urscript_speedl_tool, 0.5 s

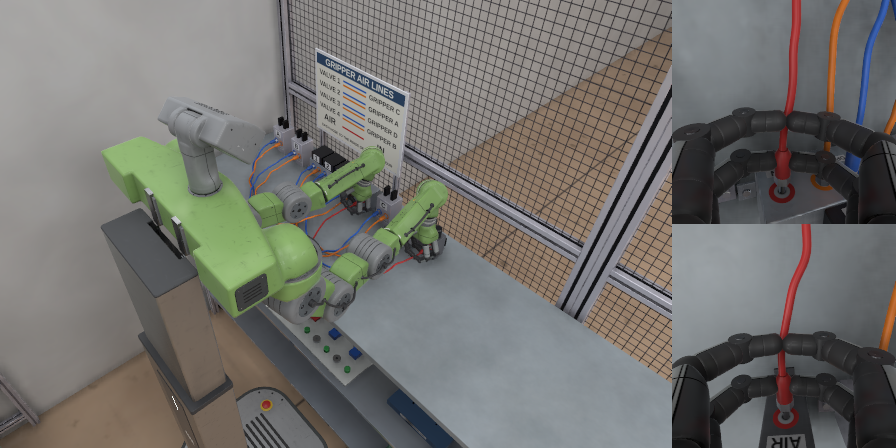R 270 1175 1118, -5 100 -4, -62 0 78, 0, tips 19 -8 130, 18 7 130, -18 11 128, -18 -12 129. L 61 1175 1356, -24 95 18, -62 -29 73, 0, tips 18 8 130, 18 -6 129, -18 -12 129, -18 11 128. Base. Camera 1217, 0 68 73, 100 -1 0

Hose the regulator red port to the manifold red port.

speedl(in_tool([-0.013, 0.000, -0.001, 0.00, 0.00, 0.00]), a=5) # right
rq_move(255) # right
set_thumb([0.000, 0.000, 0.000]) # right
set_index([0.000, 0.000, 0.000]) # right
set_middle([0.000, 0.000, 0.000]) # right
set_ring([0.000, 0.000, 0.000]) # right
speedl(in_tool([-0.014, 0.002, -0.001, 0.00, 0.00, 0.00]), a=5) # left
rq_move(255) # left
set_thumb([0.000, 0.000, 0.000]) # left
set_index([0.000, 0.000, 0.000]) # left
set_middle([0.000, 0.000, 0.000]) # left
set_ring([0.000, 0.000, 0.000]) # left
set_base([-0.001, 0.000, 0.000])
